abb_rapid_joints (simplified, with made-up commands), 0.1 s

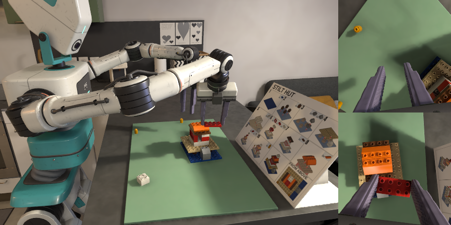R joints 104 21 -94 55 -64 83 -46, 612 -90 1059, 7 36 -93, 98 -17 1, 63. L joints 111 20 -110 63 -62 89 -92, 561 134 1021, -6 -7 -100, 76 -65 0, 36. Torso joints 355. Base. Camera 353 -867 1415, 11 92 -37, 99 -13 -2
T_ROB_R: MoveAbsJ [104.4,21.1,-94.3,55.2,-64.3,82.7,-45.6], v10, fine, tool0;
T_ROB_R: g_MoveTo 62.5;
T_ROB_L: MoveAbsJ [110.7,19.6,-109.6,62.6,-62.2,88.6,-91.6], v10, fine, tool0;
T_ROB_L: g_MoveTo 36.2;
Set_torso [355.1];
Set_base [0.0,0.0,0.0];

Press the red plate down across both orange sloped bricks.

T_ROB_R: MoveAbsJ [104.3,16.6,-92.2,54.6,-62.8,85.5,-50.4], v400, fine, tool0;
T_ROB_R: g_MoveTo 52.9;
T_ROB_L: MoveAbsJ [109.5,27.3,-110.0,69.4,-67.3,87.3,-107.0], v400, fine, tool0;
T_ROB_L: g_MoveTo 29.6;
Set_base [0.1,0.0,0.0];
